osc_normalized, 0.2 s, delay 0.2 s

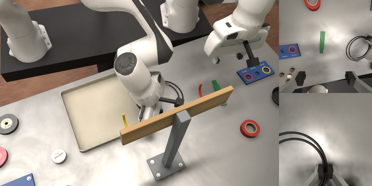R 549 91 835, 20 37 -91, 88 -48 0, 7. L 483 338 990, 13 -11 -99, 5 -99 12, 80. Camera 929 -96 1673, -49 14 -86, 25 97 2

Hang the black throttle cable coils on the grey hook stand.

[-0.022, 0.003, 0.057, 0.003, -0.027, 0.000, 1.00, 0.000, 0.000, 0.000, 0.000, 0.000, 0.000, -1.00]
